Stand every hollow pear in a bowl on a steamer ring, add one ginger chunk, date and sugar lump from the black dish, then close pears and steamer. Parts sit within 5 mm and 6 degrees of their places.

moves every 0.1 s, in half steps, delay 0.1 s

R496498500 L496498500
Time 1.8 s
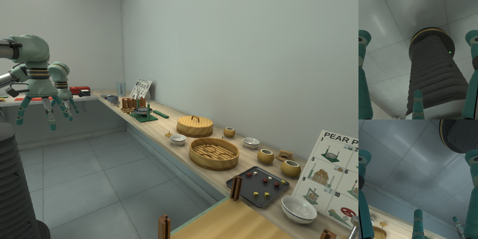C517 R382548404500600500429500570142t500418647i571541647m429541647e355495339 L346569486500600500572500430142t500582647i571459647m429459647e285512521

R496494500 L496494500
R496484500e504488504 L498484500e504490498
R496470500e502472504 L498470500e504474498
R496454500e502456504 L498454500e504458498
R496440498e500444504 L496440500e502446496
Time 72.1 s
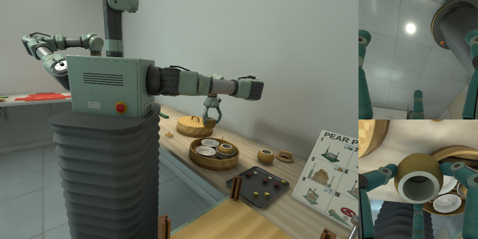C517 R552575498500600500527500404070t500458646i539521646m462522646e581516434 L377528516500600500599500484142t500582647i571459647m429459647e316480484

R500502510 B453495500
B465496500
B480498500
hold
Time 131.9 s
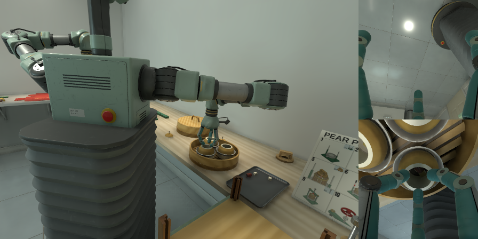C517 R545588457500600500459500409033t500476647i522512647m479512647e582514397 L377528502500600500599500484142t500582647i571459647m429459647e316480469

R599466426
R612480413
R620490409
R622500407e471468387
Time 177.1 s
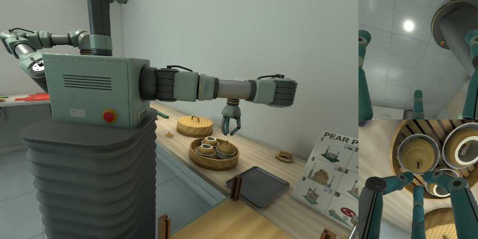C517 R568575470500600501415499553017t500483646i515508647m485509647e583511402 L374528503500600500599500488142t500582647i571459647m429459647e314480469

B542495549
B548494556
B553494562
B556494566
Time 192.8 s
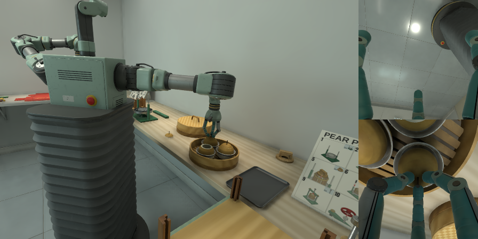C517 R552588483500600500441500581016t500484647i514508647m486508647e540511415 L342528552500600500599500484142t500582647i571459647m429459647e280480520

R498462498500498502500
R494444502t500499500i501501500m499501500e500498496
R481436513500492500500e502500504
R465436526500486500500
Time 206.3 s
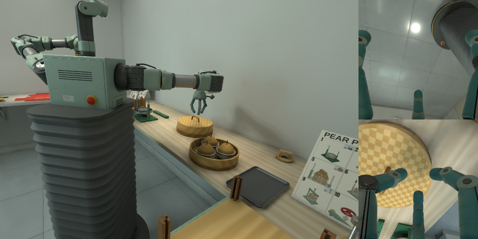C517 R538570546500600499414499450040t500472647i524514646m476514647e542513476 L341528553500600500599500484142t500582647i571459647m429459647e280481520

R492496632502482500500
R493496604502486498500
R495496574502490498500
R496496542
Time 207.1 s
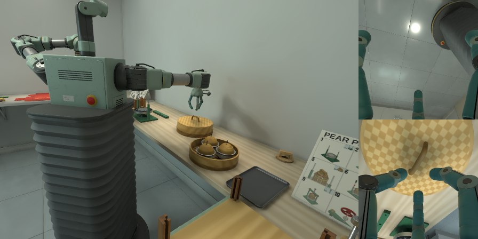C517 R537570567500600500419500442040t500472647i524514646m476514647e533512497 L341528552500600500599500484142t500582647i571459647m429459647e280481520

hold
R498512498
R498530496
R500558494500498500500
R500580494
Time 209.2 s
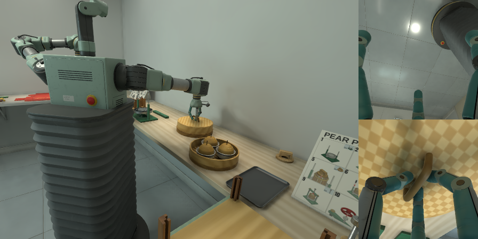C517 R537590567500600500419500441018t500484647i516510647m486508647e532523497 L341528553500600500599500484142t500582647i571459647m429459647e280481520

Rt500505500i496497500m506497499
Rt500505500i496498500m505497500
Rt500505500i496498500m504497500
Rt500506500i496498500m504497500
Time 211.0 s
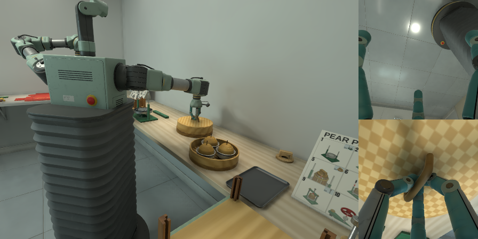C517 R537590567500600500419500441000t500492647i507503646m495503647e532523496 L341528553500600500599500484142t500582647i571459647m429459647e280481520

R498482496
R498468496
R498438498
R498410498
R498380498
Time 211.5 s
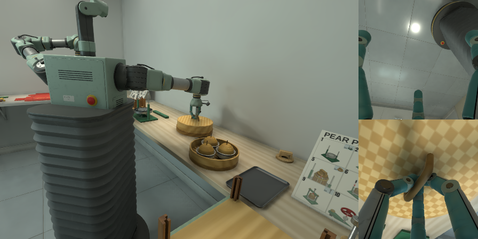C517 R537584567500600500419500441000t500492647i507503646m495503647e533520496 L342528553500600500599500484142t500582647i571459647m429459647e280481520

R498364494
R501356478
R504360458
R511380423
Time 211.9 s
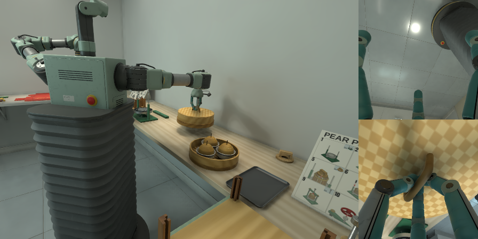C517 R538563565500600500419500441000t500492647i507503646m495503647e534509493 L341528553500600500599500484142t500582647i571459647m429459647e280481520

R515406393
R520440371
R522466359500498500500
R524484353
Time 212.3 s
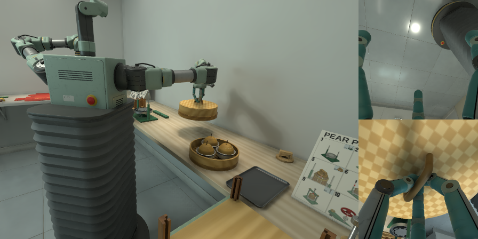C517 R540552550500600500419500441000t500492647i507503646m495503647e541504477 L341528552500600500599500484142t500582647i571459647m429459647e280481520

R522492351
R522494351
R520494353
R520496353
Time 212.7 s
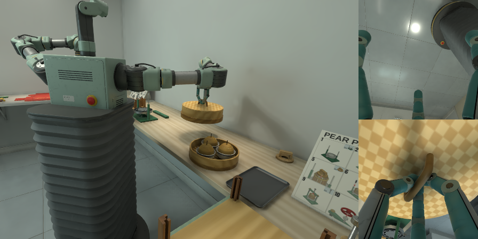C517 R545551524500600501420501440000t500492647i507503646m495503647e546506455 L342528552500600500599500484142t500582647i571459647m429459647e280481520

R522494353
R522496351
R522496351
R522496351500498500500
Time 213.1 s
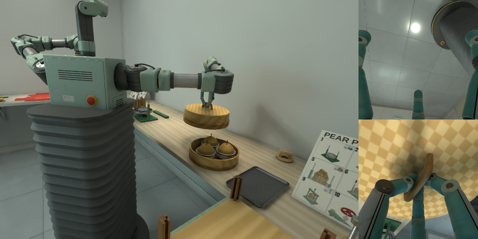C517 R548551504500600501420501440000t500492647i507503646m495503647e545511433 L342528552500600500599500484142t500582647i571459647m429459647e280481520

R522496353
R522496357
R520500363
R515518383e456496400
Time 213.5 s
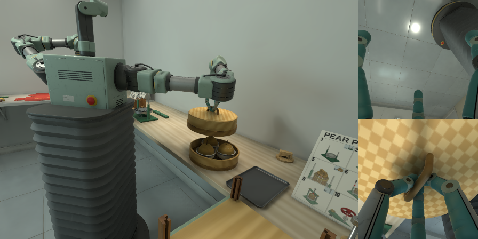C517 R552551482500600501420501439000t500492647i507503646m495503647e539513412 L342528552500600500599500484142t500582647i571459647m429459647e280481520

R512538407e458506420
R505556442
R501562470
R499556488
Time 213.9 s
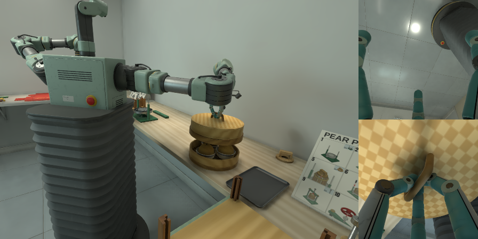C517 R554558468500600501420501439000t500492647i507503646m495503647e533515401 L342528552500600500599500484142t500582647i571459647m429459647e280480520

R498540496
R498520498
R496506498500500500500
hold
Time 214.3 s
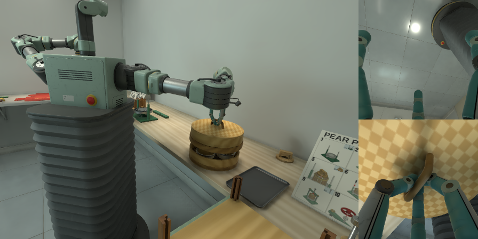C517 R554565467500600500420500439000t500492647i507503646m495503647e533517400 L342528553500600500599500484142t500582647i571459647m429459647e280481520

hold
hold
hold
R498508498
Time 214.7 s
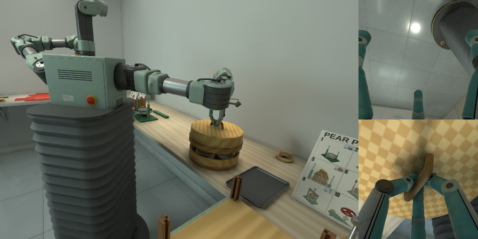C517 R554565467500600500420500439000t500492647i507503646m495503647e533517401 L342528552500600500599500484142t500582647i571459647m429459647e280481520

R498522498
R498538496
R498548496e496524496
R498548496
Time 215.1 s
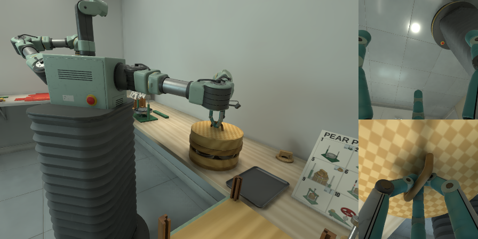C517 R554569467500600500421500439000t500492647i507503646m495503647e532519400 L342528552500600500599500484142t500582647i571459647m429459647e280481520

R496542498
R494530498
R494518500
R494508500
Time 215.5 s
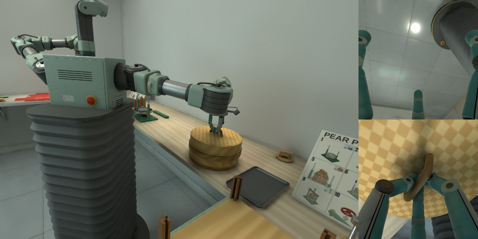C517 R554577467500600500420500439000t500492647i507503646m495503647e532522400 L342528552500600500599500484142t500582647i571459647m429459647e280481520

hold
hold
hold
hold
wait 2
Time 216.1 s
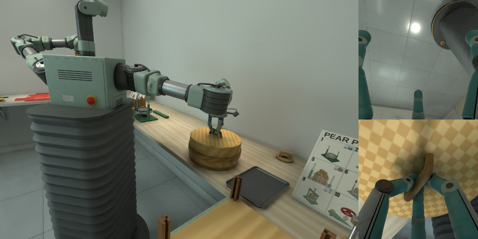C517 R554578467500600500420500439000t500492647i507503646m495503647e532522400 L342528552500600500599500484142t500582647i571459647m429459647e280481520

R496496498
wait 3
R498498498t500507496i492496495m510494493
Rt500496499i502502498m498501497
Rt500488499i513508500m485508499
Rt500484500i517510501m481511500
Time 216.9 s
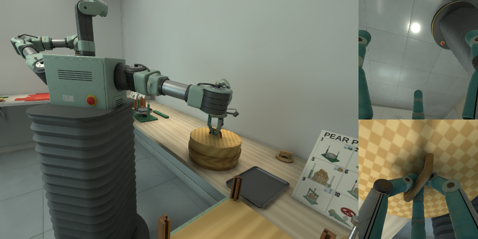C517 R553578467500600500420500439006t500488646i510505645m492505645e532522400 L342528552500600500599500484142t500582647i571459647m429459647e280481520

Rt500484501
hold
Ri503502500
hold
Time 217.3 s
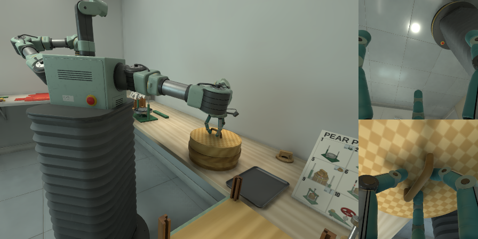C517 R553578467500600500420500439040t500472647i524514647m476514647e532522400 L342528552500600500599500484142t500582647i571459647m429459647e280481520

R496496498
R494492496
R494484496
R496472496
R496460496
R498448498
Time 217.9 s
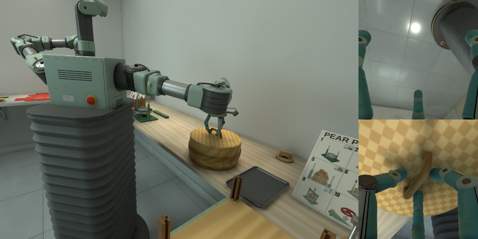C517 R553575467500600500420500439040t500472647i524514647m476514647e532521399 L342528552500600500599500484142t500582647i571459647m429459647e280481520

R492436504e508482510
R483428513e513478517
R465422530e519480529
R444418548e528478547
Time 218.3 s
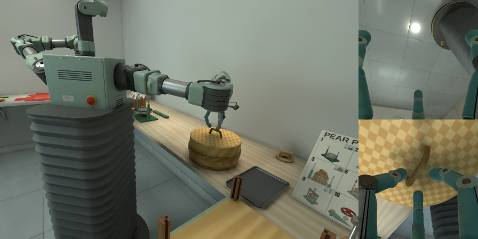C517 R552566468500600500420500439040t500472647i524514647m476514647e533518401 L342528552500600500599500484142t500582647i571459647m429459647e280481520

R425416565
R411416578
R406416584498500500500
R402420586
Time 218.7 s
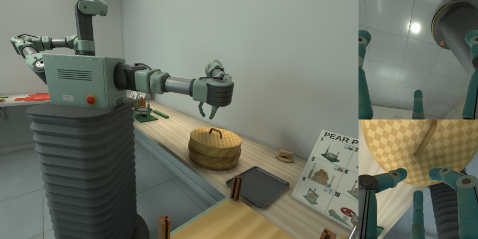C517 R541553478500600500420501439040t500472647i524514647m476514647e539513412 L342528552500600500599500484142t500582647i571459647m429459647e280480520

R404426584
R409436578
R423448565
R442462547
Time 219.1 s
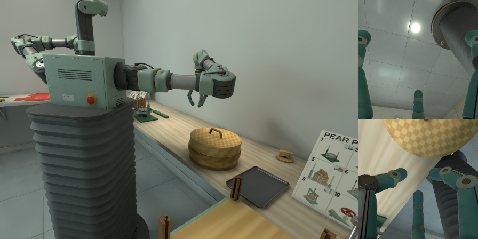C517 R525542493500600499421500439040t500472647i524514647m476514647e545509431 L341529553500600500599500484142t500582647i571459647m429459647e280480520

R463476530
R481486513
hold
hold
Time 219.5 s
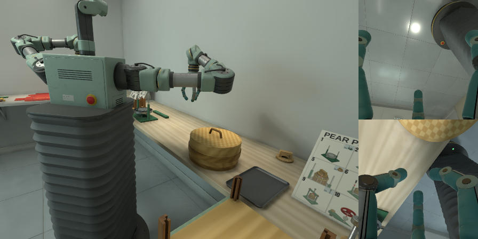C517 R521539497500600499420500439040t500472647i524514647m476514647e546507437 L341528553500600500599500484142t500582647i571459647m429459647e280480520

hold
hold
hold
hold
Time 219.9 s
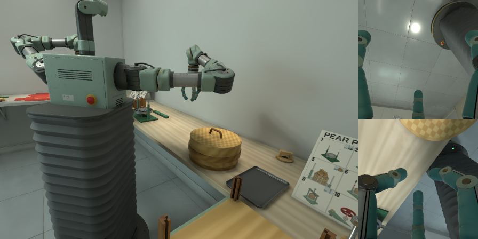C517 R520539497500600500420500439040t500472647i524514647m476514647e546507437 L341528552500600500599500484142t500582647i571459647m429459647e280480520

hold
hold
hold
hold
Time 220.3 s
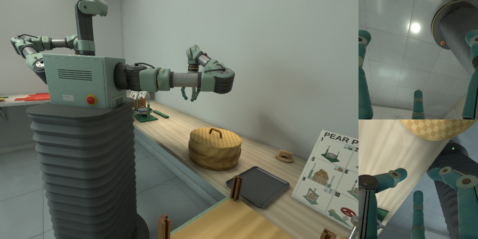C517 R520539497500600500421500439040t500472647i524514647m476514647e546507437 L341528552500600500599500484142t500582647i571459647m429459647e280480520

done
